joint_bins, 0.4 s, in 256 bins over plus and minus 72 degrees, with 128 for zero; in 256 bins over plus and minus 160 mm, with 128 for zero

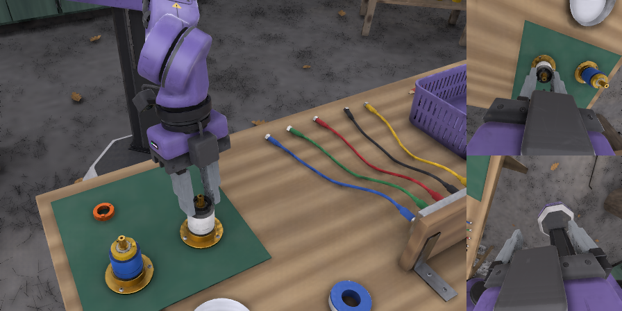R joints 133 -5 70 66 103 110 -153, 456 92 265, 0 0 -100, 0 -100 0, 94. L joints 110 6 -31 39 44 -77 50, 677 451 74, 12 16 -98, 79 -62 0, 31. Torso joints 645. Camera 1063 600 506, -74 -19 -65, -27 96 3

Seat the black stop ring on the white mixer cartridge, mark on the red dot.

128 128 128 128 128 128 128 255 128 128 128 128 128 128 128 0 128
